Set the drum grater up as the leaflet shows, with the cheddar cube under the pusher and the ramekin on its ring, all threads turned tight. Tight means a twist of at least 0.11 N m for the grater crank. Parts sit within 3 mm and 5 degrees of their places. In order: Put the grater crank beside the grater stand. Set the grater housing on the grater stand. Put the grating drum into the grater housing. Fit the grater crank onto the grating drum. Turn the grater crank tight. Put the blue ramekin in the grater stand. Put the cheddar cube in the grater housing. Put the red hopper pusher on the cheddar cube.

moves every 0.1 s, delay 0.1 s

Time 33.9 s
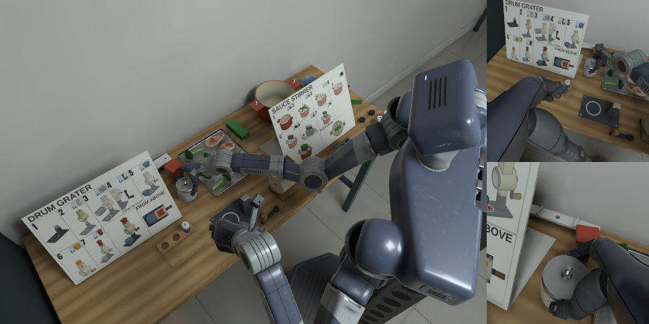C554 R443777422467590471433500575065t516507625i523589627m506586625r490542557l478541552e556731403 L495711349530582549594481472096t515512623i521394624m504394625r487393622l472396602e528713258

R502498501t499528497r500501499
Li501500500r500508501l500501501
Li502500500m501500500r500538496l502520507
Li502500500m502500500r502563471l505552498
Lr502552450l507562471
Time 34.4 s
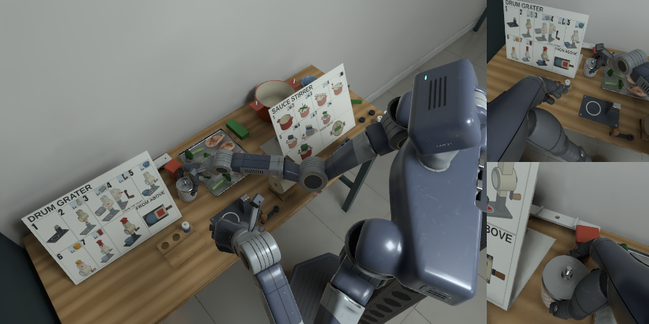C554 R443777422467590471433500575065t515507625i523588627m506586625r490542556l478542551e556731403 L495711349530582549594481472096t515512623i522395624m504394625r487408623l472401605e528713258

Lr502525452l505540452
Lr501504474l502512464
Ll500499483
hold
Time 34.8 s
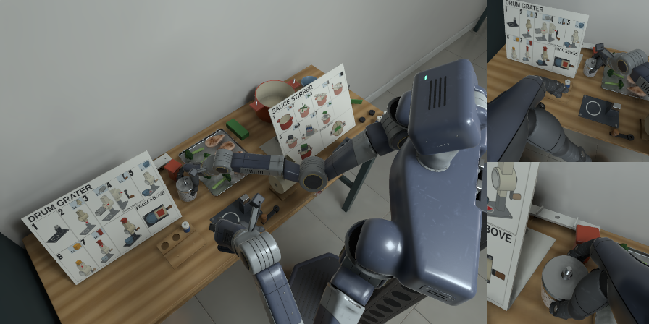C554 R443777422467590471433500575065t515507625i523588627m506586625r490542556l478541551e556731403 L495711349530582549594481472096t515512623i523394624m506394625r490460569l479462565e528713258

R502491500 L502499503500503500500t500492501i500508501m500508500r500500499l500500497
R503479501 L503500508500507501500t500488501m500512500
R507466504503502503500 L503500513500511502500t500492501i501507501m500505500
R514458509506505507500 L504501517500514502500t500496500i501504500m500505500
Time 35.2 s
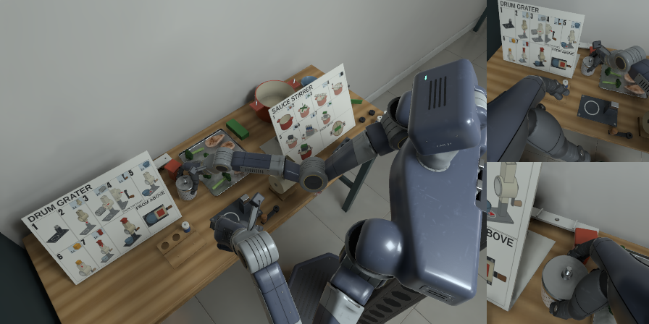C554 R443773422467590471433500575065t515507625i523588627m506586625r490542556l478541551e556731403 L496711350532582548593482468089t515505624i523401625m506401625r490460567l478461560e527713259

R520455514508506509500 L505501520500517502500t500495501i500504500r500500499
R525456519509506510500 L506501521501518502500t500499500i500502500
R527458522508506510500e519516495 L507501521501517503500
R529460524507505510500 L507501521501517503500
